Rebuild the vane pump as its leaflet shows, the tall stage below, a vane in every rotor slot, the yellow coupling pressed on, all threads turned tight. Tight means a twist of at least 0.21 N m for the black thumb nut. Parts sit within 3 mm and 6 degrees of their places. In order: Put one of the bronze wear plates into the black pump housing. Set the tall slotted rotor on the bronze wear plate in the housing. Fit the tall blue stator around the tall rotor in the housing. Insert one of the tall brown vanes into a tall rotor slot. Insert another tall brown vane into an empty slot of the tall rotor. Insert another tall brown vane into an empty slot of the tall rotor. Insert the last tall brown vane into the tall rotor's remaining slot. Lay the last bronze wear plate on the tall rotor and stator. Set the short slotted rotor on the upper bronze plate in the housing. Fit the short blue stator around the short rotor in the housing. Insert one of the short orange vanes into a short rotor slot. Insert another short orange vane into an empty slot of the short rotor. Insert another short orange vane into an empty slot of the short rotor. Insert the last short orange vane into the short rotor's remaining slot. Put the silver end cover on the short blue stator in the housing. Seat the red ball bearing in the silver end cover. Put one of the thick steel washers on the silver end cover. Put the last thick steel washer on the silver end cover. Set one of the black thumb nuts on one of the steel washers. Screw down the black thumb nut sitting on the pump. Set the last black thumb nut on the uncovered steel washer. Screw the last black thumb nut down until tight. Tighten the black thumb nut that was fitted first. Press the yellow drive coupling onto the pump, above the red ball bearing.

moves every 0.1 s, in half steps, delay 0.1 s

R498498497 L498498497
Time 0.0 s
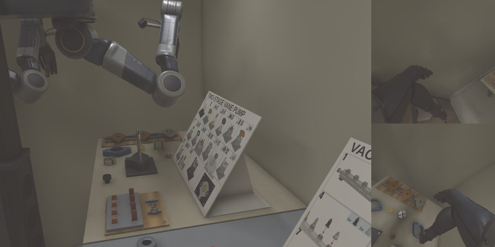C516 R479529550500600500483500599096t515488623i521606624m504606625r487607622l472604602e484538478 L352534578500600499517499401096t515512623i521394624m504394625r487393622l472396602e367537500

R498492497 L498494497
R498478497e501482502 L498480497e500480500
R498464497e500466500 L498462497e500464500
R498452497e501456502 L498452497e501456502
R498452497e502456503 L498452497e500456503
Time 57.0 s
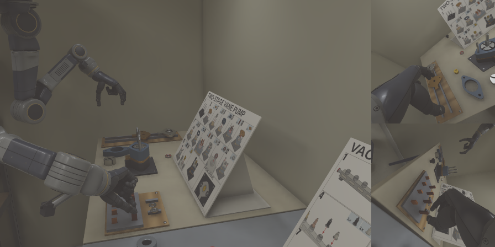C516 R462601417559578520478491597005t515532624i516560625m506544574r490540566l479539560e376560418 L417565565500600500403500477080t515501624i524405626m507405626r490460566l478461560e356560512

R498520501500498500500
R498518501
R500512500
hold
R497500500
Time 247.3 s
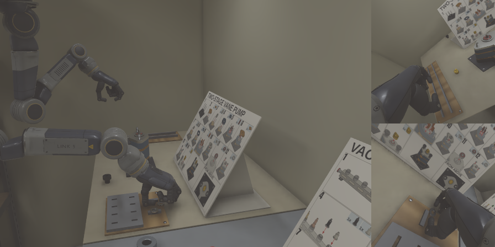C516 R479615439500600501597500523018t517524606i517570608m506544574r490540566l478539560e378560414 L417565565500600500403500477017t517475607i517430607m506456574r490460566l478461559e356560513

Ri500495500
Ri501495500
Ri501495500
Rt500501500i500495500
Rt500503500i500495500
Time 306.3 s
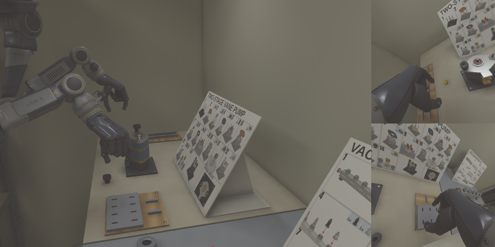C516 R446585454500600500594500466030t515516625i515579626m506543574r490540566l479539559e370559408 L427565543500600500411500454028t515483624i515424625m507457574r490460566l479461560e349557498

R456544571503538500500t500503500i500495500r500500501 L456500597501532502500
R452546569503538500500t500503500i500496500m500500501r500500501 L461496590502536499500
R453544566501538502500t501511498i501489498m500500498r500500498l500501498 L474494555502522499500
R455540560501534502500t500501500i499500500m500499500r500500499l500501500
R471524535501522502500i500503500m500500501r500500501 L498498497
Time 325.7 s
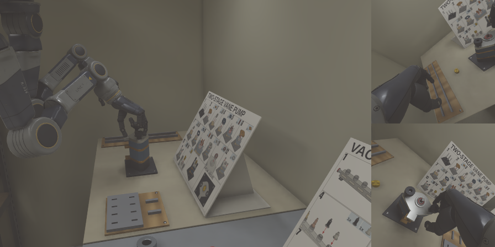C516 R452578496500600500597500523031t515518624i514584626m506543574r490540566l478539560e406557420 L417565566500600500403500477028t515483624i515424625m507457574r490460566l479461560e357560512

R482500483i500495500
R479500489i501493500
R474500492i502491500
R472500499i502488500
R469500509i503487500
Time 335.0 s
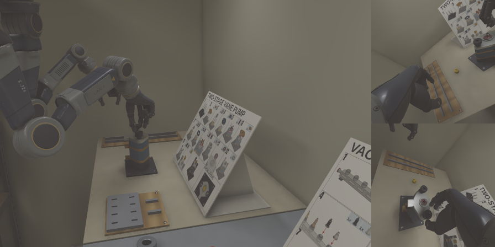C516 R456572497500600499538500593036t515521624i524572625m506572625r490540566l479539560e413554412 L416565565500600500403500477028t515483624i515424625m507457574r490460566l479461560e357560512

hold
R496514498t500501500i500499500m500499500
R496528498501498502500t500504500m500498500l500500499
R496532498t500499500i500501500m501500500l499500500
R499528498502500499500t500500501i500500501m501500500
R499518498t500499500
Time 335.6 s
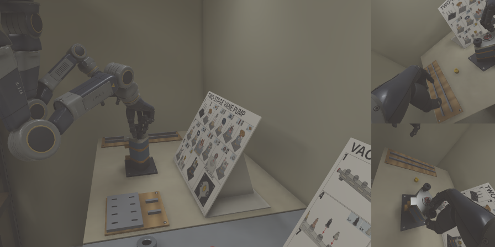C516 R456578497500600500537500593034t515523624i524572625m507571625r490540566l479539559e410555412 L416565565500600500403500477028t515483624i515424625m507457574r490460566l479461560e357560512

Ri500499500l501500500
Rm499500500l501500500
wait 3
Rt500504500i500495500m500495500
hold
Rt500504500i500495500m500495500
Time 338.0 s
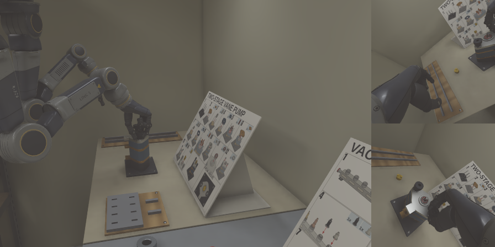C516 R456580497500600500576500565012t512533623i523558624m506561624r490541558l479540553e403558415 L416565566500600500403500477028t515483624i515424625m507457574r490460566l479461560e357560512

R504492495500544500500i498488495r499501499
R502492493500534500500
hold
R502492493499506498500t510529487r500501499l500501499
hold
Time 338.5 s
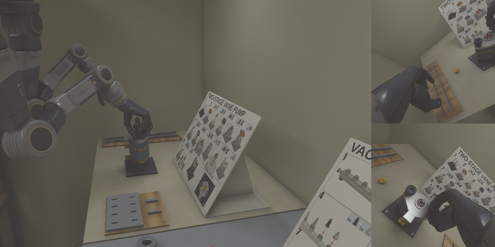C516 R456580498500600501592500539011t511533623i524557624m506561624r490542557l478541551e404557418 L416565566500600500403500477028t515483624i515424625m507457574r490460566l479461560e357560512

hold
R498498497500500500500
Rt511529487r500501500
hold
R499498496
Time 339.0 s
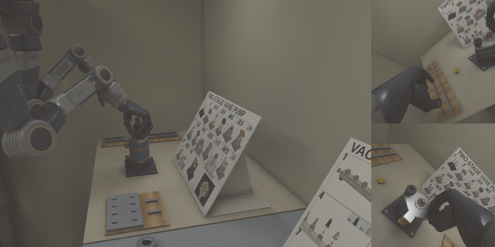C516 R456580498501600500592499539011t512533623i524557624m506561624r490543556l478542550e404557418 L416565565500600500403500477028t515483624i515424625m507457574r490460566l479461560e357560512

R499498498500500500500
hold
R498498497
Rt511529487
Rt508521492i498492497m500489496
R501494494500504503500t502506498i499498499m500497499
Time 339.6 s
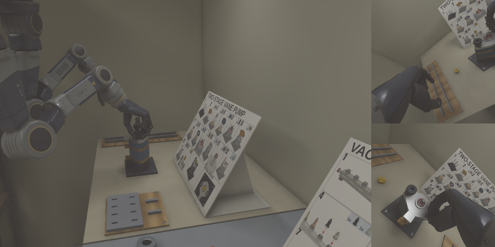C516 R456580498502600500592498540010t513533623i524557624m506560624r490543556l478542550e404557418 L416565566500600500403500477028t515483624i515424625m507457574r490460566l479461560e357560512

R502490493500506503500t500499500i500501500m500501500
Rt500498500i500502500m500502500
R502492496501504502500t500497500i500502500m500503500
Rt500497500i500504500m500504500
R498496497500502500500t501494500i500508500m500507500r500500503l500499501
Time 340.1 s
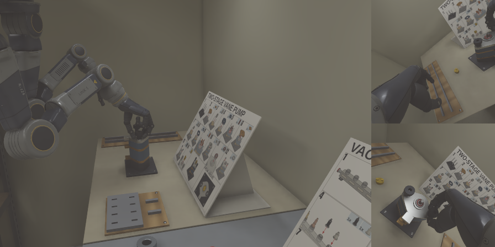C516 R456580497500600500593500537020t513528624i524561625m506564624r490543556l478542550e405557418 L416565566500600500403500477028t515483624i515424625m507457574r490460566l479461560e357560512

Rt502494500i499509500m500507500r500497506l501498505
Rt502496501i499508501m500503501r500499504l501497505
Rt501500501i500502501m500501501r500498506l501499506
Rt500505501i500497501m500496501r500499505l500499505
Rt500506500i500495500m500495500
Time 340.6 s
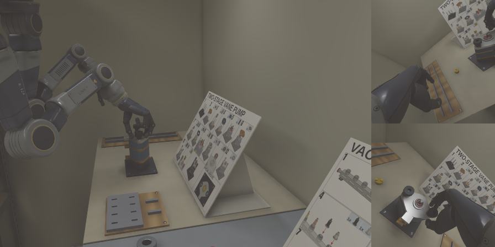C516 R456579497500600500593500536033t515523624i524571626m506571625r490541563l479539557e406557418 L416565565500600500403500477028t515483624i515424625m507457574r490460566l479461560e357560512

Rt500506500i500494500m500495500l500500502
Rt500505500i500493500m500494500
Rt500505500i500494500m500495500
Rt500499500i500493500m500497500
Rt501509497i499495498m500496498l500500499
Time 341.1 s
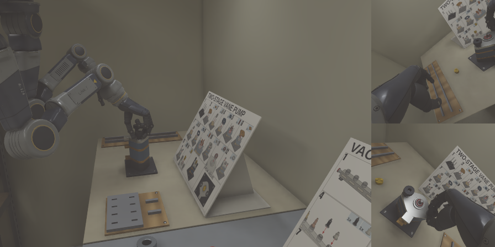C516 R456579497500600500593500536019t515529625i524563626m506563626r490540566l479539560e406557418 L416565565500600500403500477028t515483624i515424625m507457574r490460566l479461560e357560512

Rt502522492i498490496m500491495r500500497l501500498
Rt503526491i498489496m499489495l501500497
Rt503523492i498489496r500500497
R500494497502510499500t503522492i498489496r500500497l501500497
R502494499502526499500t504524491i498488496m500490496r500500497
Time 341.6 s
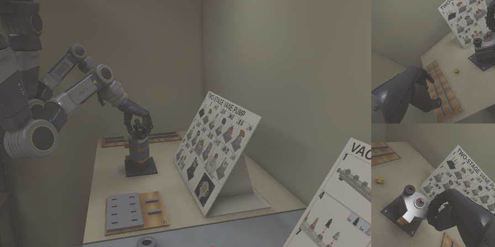C516 R456580497500600500594500535013t514533624i524561625m506561625r490540563l479539557e405557418 L416565565500600500403500477028t515483624i515424625m507457574r490460566l479461560e357560512

R502494499500536500500t505527489i498486495m500488495r500500497l500500498
R500492497500540500500t506530487i497485494m500487494r500500497l500500498
R500494497500542497500t508531486m499486493l500500498
R502494496499544498500r500501498l500501498
R501492494500544500500t511531486
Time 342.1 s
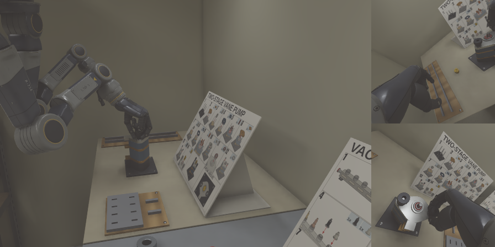C516 R456580498500600500600500498010t513534623i524558624m505561624r490540558l479539553e410555426 L416565566500600500403500477028t515483624i515424625m507457574r490460566l479461560e357560512

R501492492500544500500
R500492490500544500500i497488495r499501499l500501499
R500490490500544500500
R500490493500534500500
Rr500501499l500501499
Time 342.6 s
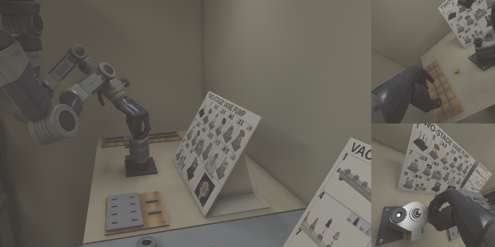C516 R456580498500600500593500464010t513534623i524558624m505561624r490541557l478541552e413552433 L416565566500600500403500477028t515483624i515424625m507457574r490460566l479461560e357560511

R498490491
hold
R496498495500500500500
hold
hold
hold
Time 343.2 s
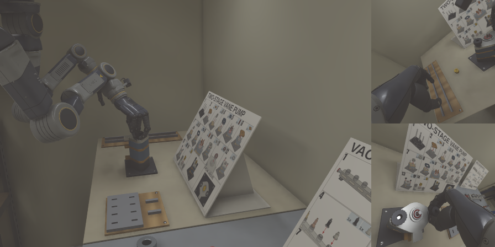C516 R456581498501600500592499462010t512535623i524558624m505561624r490542556l478542551e413551435 L416565566500600500403500477028t515483624i515424625m507457574r490460566l479461560e357560511

hold
R498498497500500500500
hold
Rt510529487i497487495r500501500
hold
R499498498500500500500
hold
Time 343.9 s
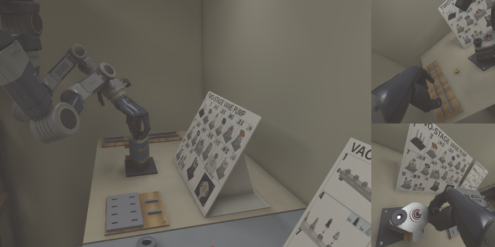C516 R456581498501600499593498462009t513535623i524557624m505561623r490543556l478542551e413551435 L416565566500600500403500477028t515483624i515424625m507457574r490460566l479461560e357560511

R498498497
hold
Rt507523491i498490496m501490497
R498494494502506503500t503508498i499497499m500496499
R498490491504508502500t500499500i500501500m500501500
R498490491503506500500t500498500i500502500m499502500
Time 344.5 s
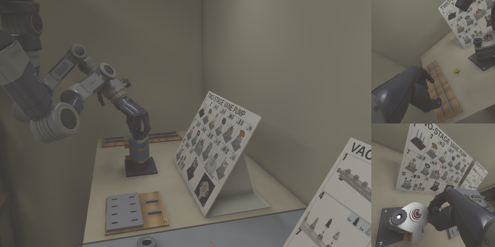C516 R456580498501600499592499462010t513534623i524558625m505561624r490543556l478542551e413551435 L416565566500600500403500477028t515483624i515424625m507457574r490460566l479461560e357560512

R498492491501504502500t500498500i500502500m499503500
R498492494500504500500t500497500i499503500m500504500
Rt501490500i500510500m501511501r500499502l500498504
R499498498500502500500t502489500i500511500r500498506l500499503
Rt502493500i499511499m501506501r500499504l501498506
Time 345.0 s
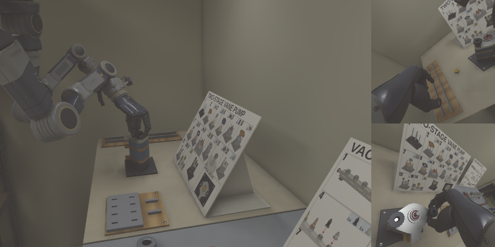C516 R456579497500600500591500458025t513527624i524566625m505568624r490543557l478541552e414551435 L416565566500600500403500477028t515483624i515424625m507457574r490460566l479461560e357560511

R499500498500502500500t501498500i499503500m501499500l501500503
Rt500501500i499499500m501498500r500500502l500500503
Rl500500502
Rr500500502
Rr500500502
Rr500500502l501500501
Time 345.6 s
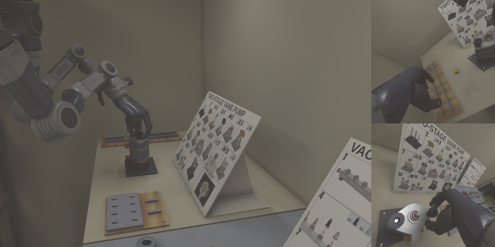C516 R456579497500600500590500457036t515521624i523572625m506572625r490541563l478540558e414551436 L416565566500600500403500477028t515483624i515424625m507457574r490460566l479461560e357560512

Rr500500502
R499498496
Rr500499501l500499501
Rr500499501
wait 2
R499500498500470500500t500502500m500499500
R499500498500440500500t501508499i500497500m500496499r500500499l500501498
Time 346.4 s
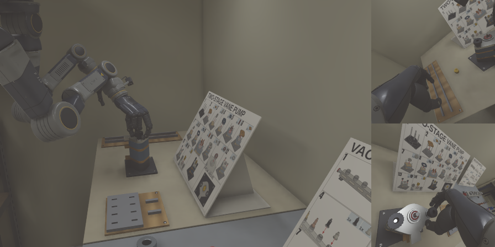C516 R456579497500600500590500457036t515521624i523572625m506572625r490540566l479539560e414551435 L416565566500600500403500477028t515483624i515424625m507457574r490460566l479461560e357560512

R498498497502432499500t500502500i500499500m500499500r499500500l500501500
R498498497502430499500t501508499i500495499m500496499r500500498l500501498
R498498497500430500500t499496501i500501500m500502501r500500501l500500501
R499498498500436500500
R499498498502462499500
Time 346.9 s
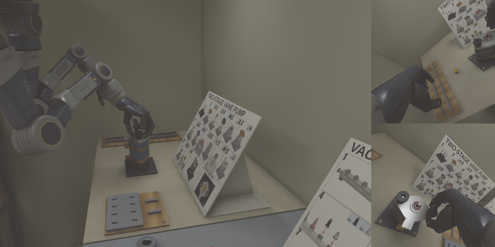C516 R456579497500600500598500519027t516527624i523569625m506569625r490540565l478540558e407556422 L416565565500600500403500477028t515483624i515424625m507457574r490460566l479461560e357560512

R499500498502488499500t500498500
R497500500l501500500
Rt500505500i500497500m500495500
Ri500496500
Rt500505500i500496500m500494500
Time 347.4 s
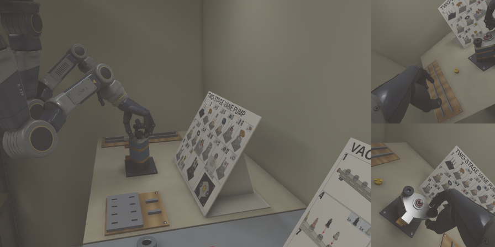C516 R456579497501600500594499535033t515523624i523571625m506570626r490540566l479539560e404557419 L416565566500600500403500477028t515483624i515424625m507457574r490460566l479461560e357560512

Rt500505500i500496500m500494500
Rt500504500i500496500m500494500
Rt500504500i500496500m500494500
Rt500499500i500496500m500500499
Rt500502499i501500500m500498499
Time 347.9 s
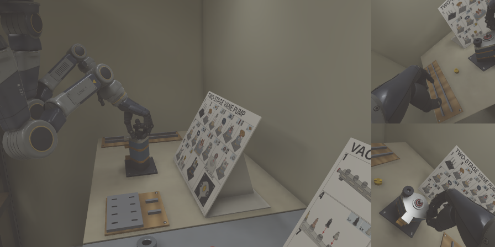C516 R456579497500600500594499535019t515529625i524564625m506562626r490540566l479539560e404557419 L416565565500600500403500477028t515483624i515424625m507457574r490460566l479461560e357560512

Rt501517495i499494498m500491496r500500498l500500499
Rt503532487i498487495m499483493r500500497l500500497
R499498498500502500500t505541480i497481493m499479490
R500494500500518500500t505538481i497482493m499481490r500500497l501500497
R500492500500534500500r500500497
R497492502502540499500l501501498
